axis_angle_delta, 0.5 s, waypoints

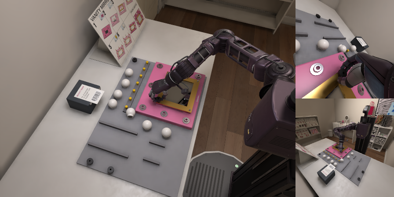R 486 -93 65, -1 0 -100, 91 42 -1, 19, tips 13 23 105, 20 55 105, 5 54 105, -8 35 48, -18 34 44. Base. Camera 369 517 943, 15 -55 -82, -95 -32 4

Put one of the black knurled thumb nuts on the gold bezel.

position: -0.1 0.0 -0.2; rotation: 0.00 0.00 -1.00 49.8; gripper: 0.4; thumb: 0.1 1.1 -0.3; index: -0.1 -0.6 -0.1; middle: 0.0 -0.5 -0.2; ring: 0.0 0.0 0.0; little: 0.0 0.0 0.0
base: 0.0 0.0 0.0
